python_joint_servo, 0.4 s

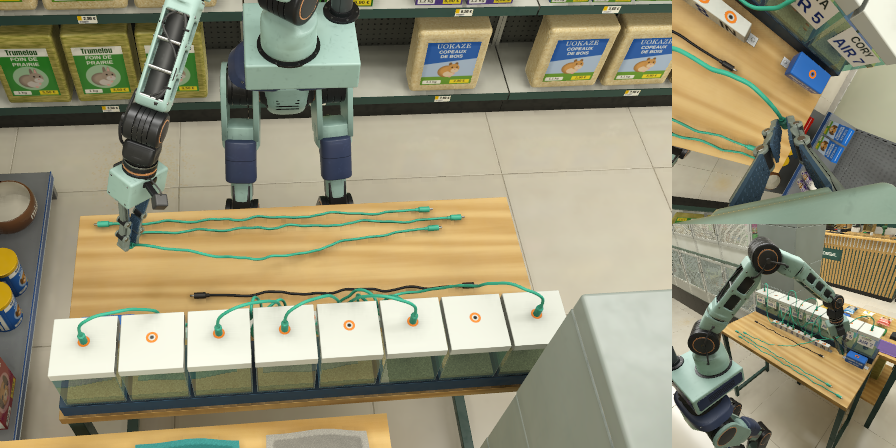R joints 39 35 8 96 -18 33 -65, 532 -346 963, 22 -24 -94, 69 -65 33, 12. Torso joints 374. Camera 1407 -89 2280, -56 10 -82, 9 99 6
arm.servo_j([0.674, 0.604, 0.148, 1.672, -0.318, 0.568, -1.131])
arm.gripper.move(0.012)
torso.move(0.374)

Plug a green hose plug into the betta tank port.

arm.servo_j([0.811, 0.581, 0.279, 1.667, -0.098, 0.535, -1.121])
arm.gripper.move(0.000)
